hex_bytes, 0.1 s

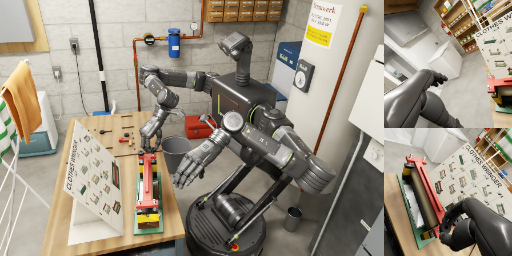R -145 711 944, 1 100 0, -71 0 -71, 19, tips 15 27 124, 24 61 126, 6 61 125, -10 43 56, -22 42 51. L 10 609 658, -26 94 -23, 70 34 63, 96, tips 15 12 123, 21 -106 124, 4 -106 125, -13 -107 122, -28 -104 102. Base. Camera 881, 2 54 84, 100 -3 0

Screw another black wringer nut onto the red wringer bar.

7FD80382B800800800F58800800800800800800800800800800800800800800800800800800800800800000800800800800800800800800800800800800800800800800800800
